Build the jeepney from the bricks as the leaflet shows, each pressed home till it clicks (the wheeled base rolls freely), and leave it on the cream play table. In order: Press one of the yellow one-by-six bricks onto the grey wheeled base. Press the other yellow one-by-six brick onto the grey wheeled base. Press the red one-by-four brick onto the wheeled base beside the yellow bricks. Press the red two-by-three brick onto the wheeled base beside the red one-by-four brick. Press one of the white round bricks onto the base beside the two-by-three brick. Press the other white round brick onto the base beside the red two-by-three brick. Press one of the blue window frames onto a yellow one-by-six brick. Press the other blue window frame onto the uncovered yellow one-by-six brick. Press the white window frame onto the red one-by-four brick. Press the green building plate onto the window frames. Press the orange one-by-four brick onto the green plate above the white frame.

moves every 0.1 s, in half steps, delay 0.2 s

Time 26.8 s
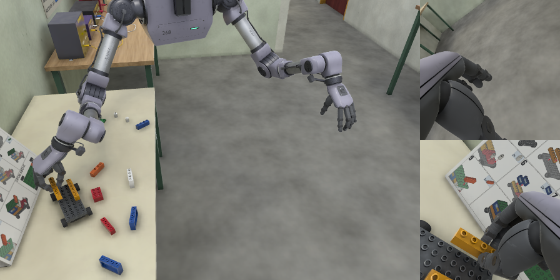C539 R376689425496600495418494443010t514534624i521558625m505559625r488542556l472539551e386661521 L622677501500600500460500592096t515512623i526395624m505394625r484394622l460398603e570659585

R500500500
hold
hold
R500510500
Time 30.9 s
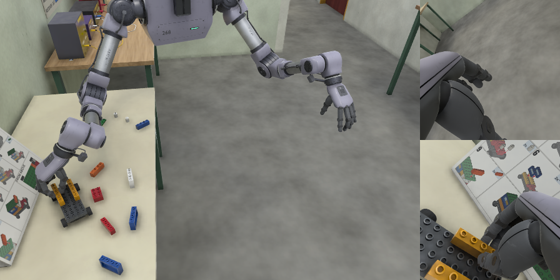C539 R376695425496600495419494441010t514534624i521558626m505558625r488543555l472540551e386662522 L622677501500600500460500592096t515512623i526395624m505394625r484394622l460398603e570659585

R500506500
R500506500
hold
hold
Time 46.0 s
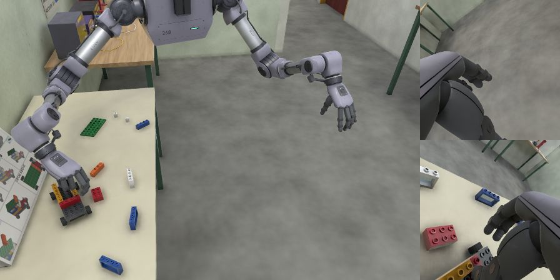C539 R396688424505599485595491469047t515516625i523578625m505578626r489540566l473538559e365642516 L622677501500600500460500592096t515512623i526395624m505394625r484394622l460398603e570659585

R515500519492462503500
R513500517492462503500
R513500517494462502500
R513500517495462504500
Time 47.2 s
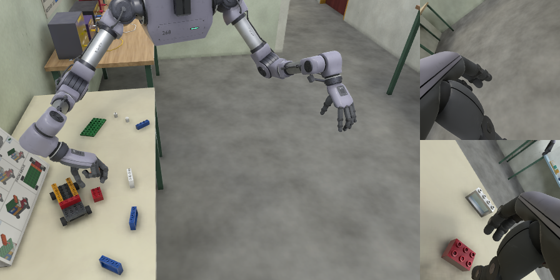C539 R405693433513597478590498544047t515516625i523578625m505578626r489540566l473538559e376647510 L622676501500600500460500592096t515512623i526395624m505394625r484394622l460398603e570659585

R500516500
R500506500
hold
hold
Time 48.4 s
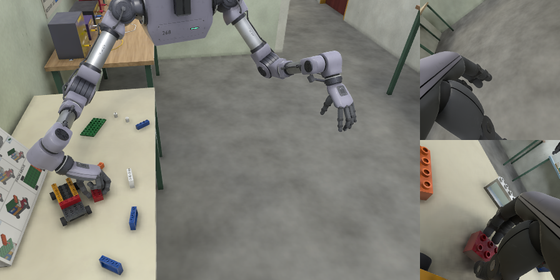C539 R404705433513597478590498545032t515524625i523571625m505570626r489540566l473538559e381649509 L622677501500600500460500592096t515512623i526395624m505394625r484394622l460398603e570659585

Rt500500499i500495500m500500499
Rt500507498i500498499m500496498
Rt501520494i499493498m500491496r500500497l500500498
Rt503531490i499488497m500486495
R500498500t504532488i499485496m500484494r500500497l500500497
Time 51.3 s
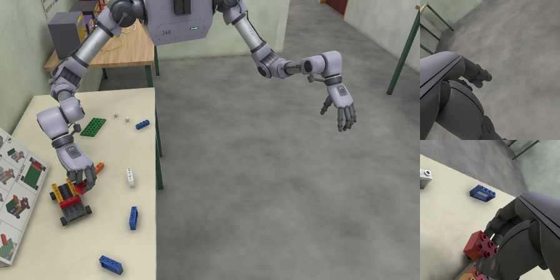C539 R400687425488597478582497443026t515527624i522568625m505568625r488542556l472539552e363648526 L622677501500600500460500592096t515512623i526395624m505394625r484394622l460398603e570659585

R497500490498538501500
R497500490500536500500
R496500488500536500500
R496500488500538500500
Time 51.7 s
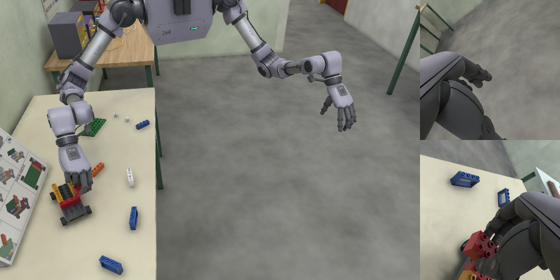C539 R399686423482597482562497422026t515527624i522568625m505568625r488542556l472539552e369654526 L622677501500600500460500592096t515512623i526395624m505394625r484394622l460398603e570659585

R497500490500538500500
R497502490500536500500
R496500488500536500500
R496500488501538502500
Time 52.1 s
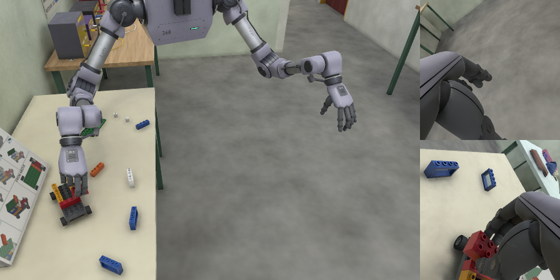C539 R398686421479597488538497408026t515527624i522568625m505568625r488542556l472539552e378659525 L622677501500600500460500592096t515512623i526395624m505394625r484394622l460398603e570659585

R496500488501538502500
R497500490498538501500
R496500491498538501500
R494500489501536502500
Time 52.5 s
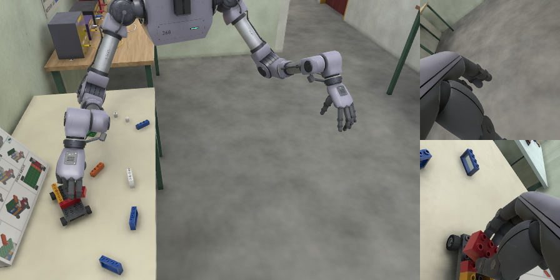C539 R397687419476597495511497401026t515527624i522568625m505568625r488542556l472539552e388662521 L622676501500600500460500592096t515512623i526395624m505394625r484394622l460398603e570659585

R496500488501536502500
R497500487500538500500
R496500488500538500500
R494500489500538500500
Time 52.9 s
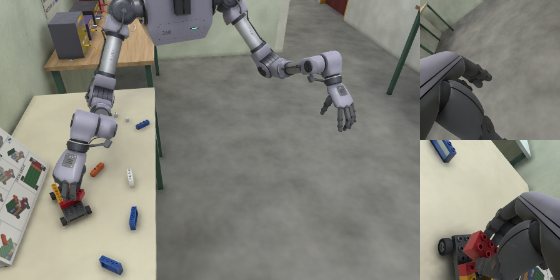C539 R396687417476597501484497401026t515527624i522568625m505568625r488542556l472539552e398663516 L622677501500600500460500592096t515512623i526395624m505394625r484394622l460398603e570659585

R494500489500536500500
R496500488500538500500
R496500488501538502500
R494498489501538502500
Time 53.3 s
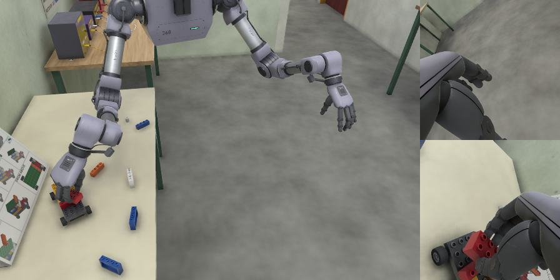C539 R395687415478597508457497410026t515527624i522568625m505568625r488542556l472539552e406660510 L622677501500600500460500592096t515512623i526395624m505394625r484394622l460398603e570659585

R494498489500536500500t505530489i499485495m500484494r500501500l500501499
R494500489500536500500
R494504489500534500500
R497508490500530500500
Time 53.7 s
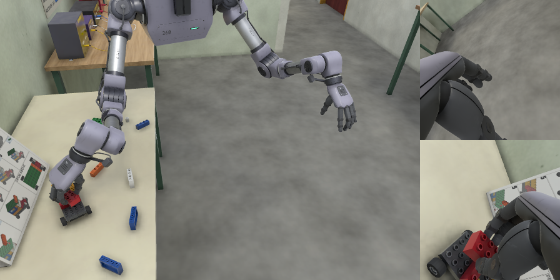C539 R394686413481597514434498425026t516527624i522568625m505567625r488543556l472540551e413655503 L622677501500600500460500592096t515512623i526395624m505394625r484394622l460398603e570659585

R498510494500520500500
R498510497501510502500
R497508500
hold
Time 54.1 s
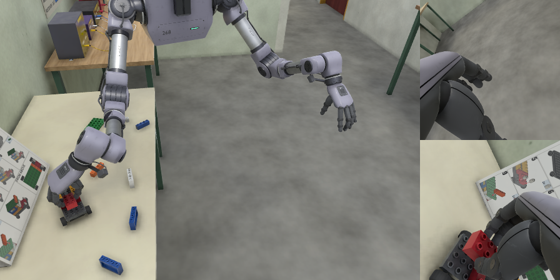C539 R394688411484597518421498439025t516527624i522568625m505567625r488543556l472540551e416650499 L622676501500600500460500592096t515512623i526395624m505394625r484394622l460398603e570659585

hold
hold
R503508500500496500500
R504518502502492499500
R504526502
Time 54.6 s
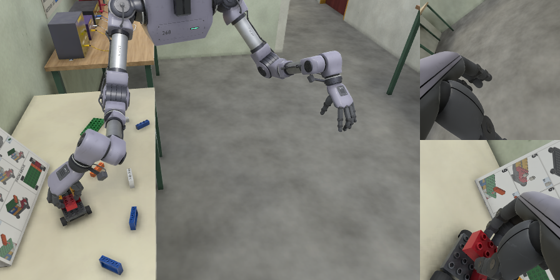C539 R393689411484597518420498440025t516527624i522568625m505567625r488543556l472540551e417651499 L622677501500600500460500592096t515512623i526395624m505394625r484394622l460398603e570659585

R501528502502498499500
R500520503t502530488m500485494
R500512503
R498508501
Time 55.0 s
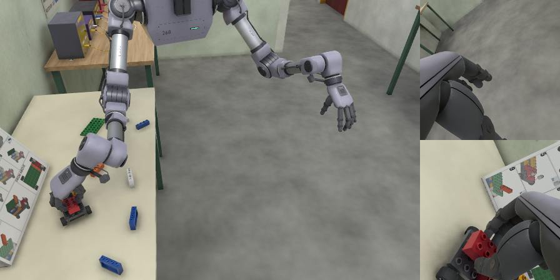C539 R394694411484597519422499437025t516527624i522568625m505567625r488543556l472540551e417652500 L622677501500600500460500592096t515512623i526395624m505394625r484394622l460398603e570659585

R500506500
R500504500
R500504500
hold
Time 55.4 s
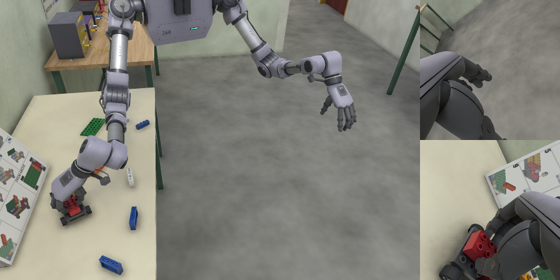C539 R394696412484597519422499437025t515527624i522568625m505567625r488543556l472540551e417652500 L622677501500600500460500592096t515512623i526395624m505394625r484394622l460398603e570659585

hold
R498502501
R500498500
R500496500
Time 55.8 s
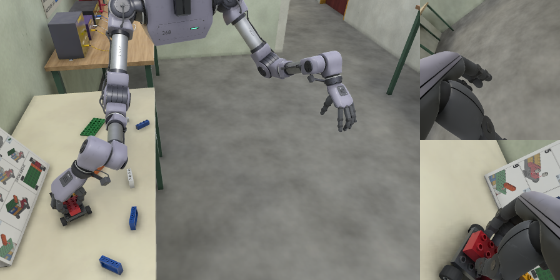C539 R394696412484597519422499437025t515527624i522567625m505567625r488543556l472540551e417652500 L622677501500600500460500592096t515512623i526395624m505394625r484394622l460398603e570659585

R500494500
R500496500500502500500
R500500500500504500500
R500504500
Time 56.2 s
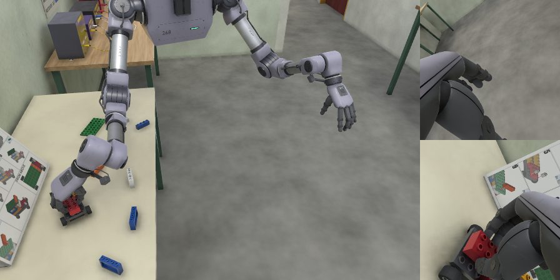C539 R394695412484597519422499437025t515527624i522568625m505567625r488543556l472540551e417652500 L622677501500600500460500592096t515512623i526395624m505394625r484394622l460398603e570659585

R500506500
R500506500
R500504500
R500504500
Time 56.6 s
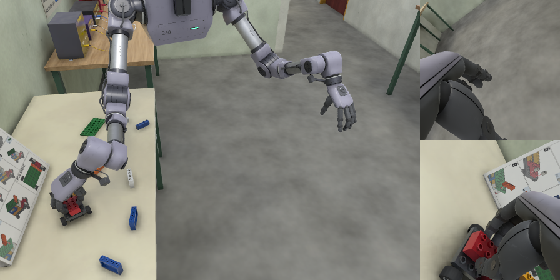C539 R393696412484597519421499438025t515527624i522568625m505567625r488543556l472540551e417651500 L622677501500600500460500592096t515512623i526395624m505394625r484394622l460398603e570659585

hold
hold
hold
R500512503
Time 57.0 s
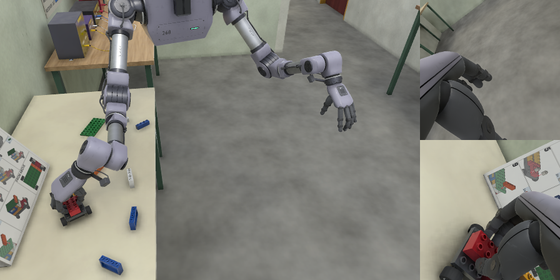C539 R394696411484597519421499438025t515527624i522568625m505567625r488543556l472540551e417651500 L622677501500600500460500592096t515512623i526395624m505394625r484394622l460398603e570659585

R502522506503500500500
R503528508
R504528509
R504530512503498498500
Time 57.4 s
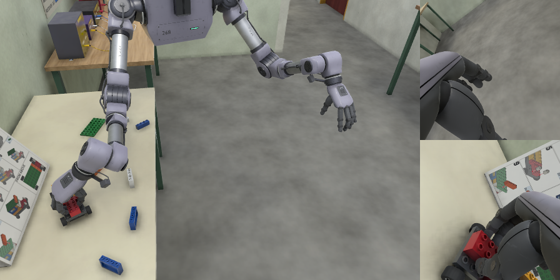C539 R394697411484597519421499438025t515526624i522567624m505566625r488543556l472540551e418651500 L621676501500600500460500592096t515512623i526395624m505394625r484394622l460398603e570659585

R503528513
R499516511502500499500
R497504510t502524493i499490498m500489497
R498504507t501508498i500496499m500496499
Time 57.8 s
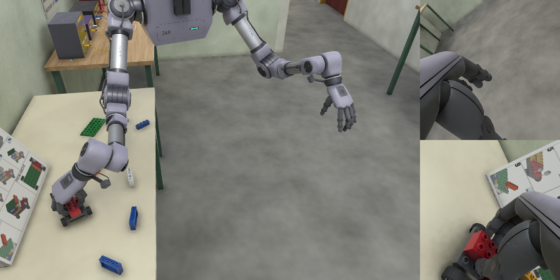C539 R394697411484597519421499438025t515526624i522567624m505566625r488543556l472540551e418651500 L621677501500600500460500592096t515512623i526395624m505394625r484394622l460398603e570659585

R500504503t500499500i500500499m500499500
Ri500500499m500500499
R501504502500500500500t500499500i500501500m500500499
Rm500501500
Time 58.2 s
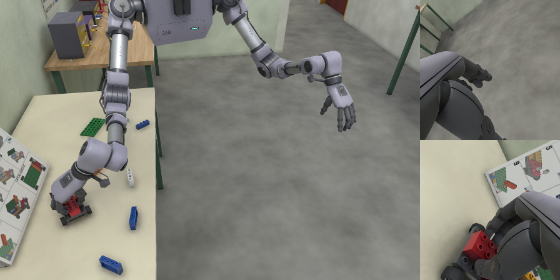C539 R393697411484597519421499438029t515524624i522569624m505568625r488543556l472540551e417651499 L621677501500600500460500592096t515512623i526395624m505394625r484394622l460398603e570659585

Rt500498500i500503501m500503500
Rt500493500i501507501m500506501r500499503l500499502
Ri501507500m500506500r500499505l501498505
Ri500504500m500504500r500499505l501497506
Rt500499500m500501500r500499505l500498505
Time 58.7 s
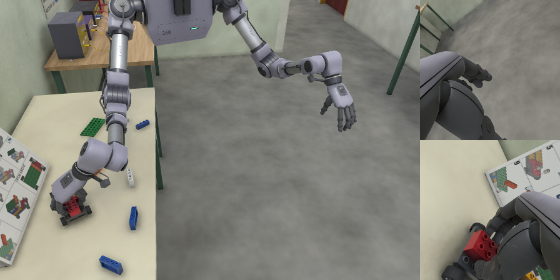C539 R394697412484597519421499438038t515520624i523574625m505572625r488542558l472540552e417651500 L622676501500600500460500592096t515512623i526395624m505394625r484394622l460398603e570659585

R499498498t500501500i500499500r500499504l500500504
R499494498i500498500r500499504
R499482498
R500472500l500500501
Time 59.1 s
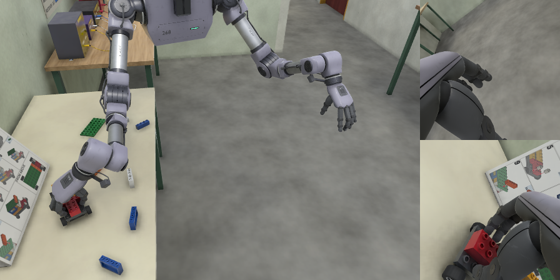C539 R394697412484597519421499438042t515518624i523576625m505575625r489541564l473538558e417651499 L622676501500600500460500592096t515512623i526395624m505394625r484394622l460398603e570659585

R500462500
R500460500
R500474500
hold
